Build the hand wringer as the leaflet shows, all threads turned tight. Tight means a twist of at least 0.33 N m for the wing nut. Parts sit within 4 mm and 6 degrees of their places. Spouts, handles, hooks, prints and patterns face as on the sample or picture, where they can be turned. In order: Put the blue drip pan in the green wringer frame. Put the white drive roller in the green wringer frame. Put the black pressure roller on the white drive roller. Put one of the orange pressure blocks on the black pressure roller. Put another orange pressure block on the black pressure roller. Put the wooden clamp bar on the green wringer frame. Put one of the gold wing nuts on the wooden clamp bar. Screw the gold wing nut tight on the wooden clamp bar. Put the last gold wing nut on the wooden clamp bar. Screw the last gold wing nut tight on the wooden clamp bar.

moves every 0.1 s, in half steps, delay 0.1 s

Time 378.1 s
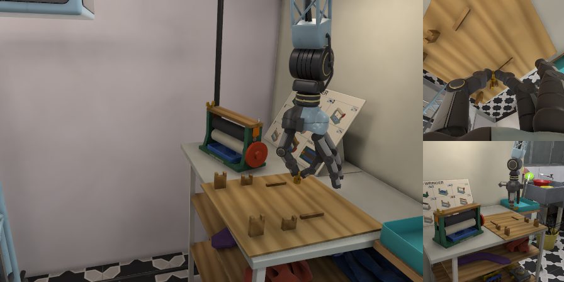C519 R563589445503600498590496457001t500486675i530595677m500510678r470596676e529411422

R483478560500460500500
R485478559500460500500
R485478559500460500500
R486476558501460502500
R485476559501460502500
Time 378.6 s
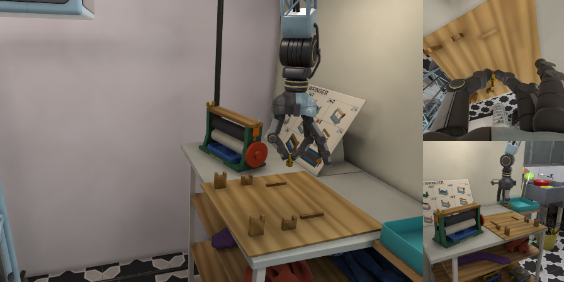C519 R559583460503600499600497493001t500486675i530595677m500510678r470596676e526408426

R485476559500460500500
R483476560500460500500e494494505
R483476560502460499500e496496502
R486478558503460501500
R484478557501460502500
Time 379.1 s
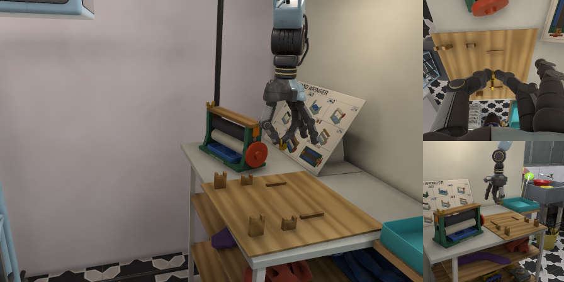C519 R554577476503600501596497529001t500486675i530595677m500510678r470596676e524407427

R484478557500460500500
R483478560500460500500
R484476562500460500500
R486476558500460500500
R486476558500460500500
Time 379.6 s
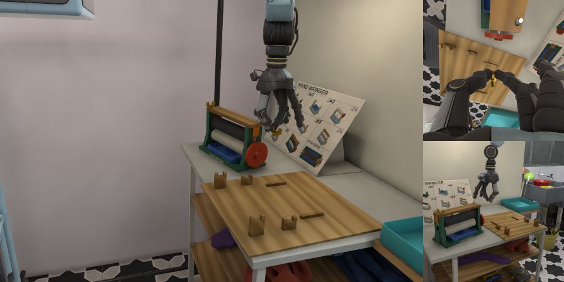C519 R550571491503600502579497561001t500486675i530595677m500510678r470596676e523408429

R484478557500460500500
R485478554500462500500
R487480551501468502500e504512503
R487480551503476501500e503512505
R489484546502482499500e498510510
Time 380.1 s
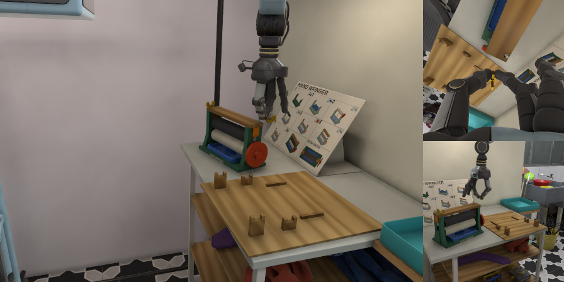C519 R547566506501600502555497583001t500486675i530595677m500510678r470596676e523410431

R489486537500488500500
R492490524500492500500
R497494513
R498496505500498500500
hold
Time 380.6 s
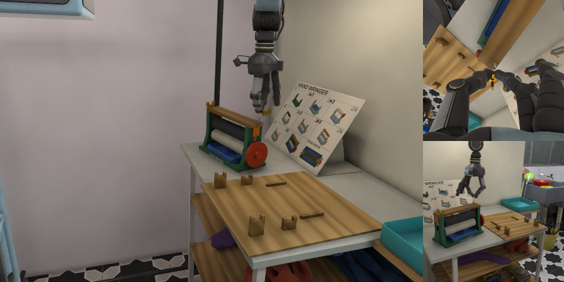C519 R545563513502600503548497588001t500486675i530595677m500510678r470596676e522411433

R499498503
hold
hold
hold
R494506505
R486512512
